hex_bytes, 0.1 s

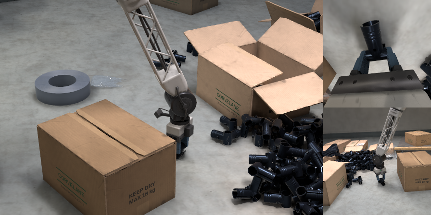R 68 1043 1612, 0 100 -1, 53 0 85, 45. Camera 1085, 0 48 88, 100 -1 0

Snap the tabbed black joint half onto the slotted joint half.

8027FE8248008008009F5
